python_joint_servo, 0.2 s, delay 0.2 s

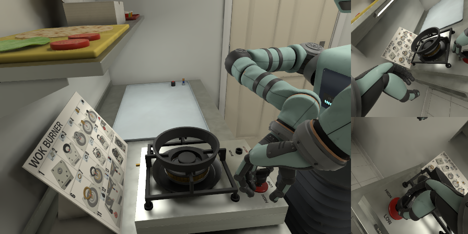R joints 103 15 -81 103 89 -106 136, 402 136 122, 0 0 -100, 99 17 0, 29, tips 13 18 105, 20 59 105, 6 60 105. L joints 96 96 -77 108 127 -65 16, 497 310 256, 0 0 -100, -82 57 0, 22, tips 13 -22 104, 20 -56 105, 5 -56 105. Torso joints 241. Base. Camera 655 554 537, -7 -88 -47, -99 10 -4
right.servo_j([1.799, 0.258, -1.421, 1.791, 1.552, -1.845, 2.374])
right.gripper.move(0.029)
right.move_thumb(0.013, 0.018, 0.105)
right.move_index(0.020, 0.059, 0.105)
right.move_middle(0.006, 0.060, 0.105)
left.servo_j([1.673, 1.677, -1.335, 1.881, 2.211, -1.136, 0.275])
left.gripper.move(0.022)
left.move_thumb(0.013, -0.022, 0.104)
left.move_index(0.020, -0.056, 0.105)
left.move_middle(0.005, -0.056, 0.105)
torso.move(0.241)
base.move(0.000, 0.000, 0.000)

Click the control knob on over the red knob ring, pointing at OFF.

right.servo_j([1.786, 0.256, -1.432, 1.792, 1.534, -1.838, 2.376])
right.gripper.move(0.015)
right.move_thumb(0.014, 0.034, 0.101)
right.move_index(0.019, 0.051, 0.104)
right.move_middle(0.005, 0.052, 0.103)
left.gripper.move(0.021)
left.move_thumb(0.013, -0.023, 0.104)
left.move_middle(0.005, -0.057, 0.105)
